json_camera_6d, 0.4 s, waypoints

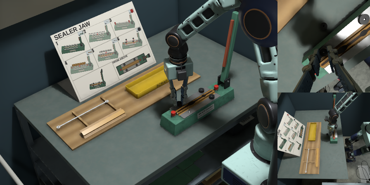R 153 27 1676, 7 78 62, 97 -19 13, 19. Base. Camera 1151, -8 -79 -61
{"arm": {"position": [0.153, 0.027, 1.676], "rotation": [-0.215, -0.596, 0.774, 0.974, -0.189, 0.125], "gripper": 0.019}, "base": [0.000, 0.000, 0.000]}

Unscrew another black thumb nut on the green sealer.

{"arm": {"position": [0.153, 0.027, 1.676], "rotation": [-0.920, -0.184, 0.345, 0.384, -0.595, 0.707], "gripper": 0.011}, "base": [0.000, 0.000, 0.000]}
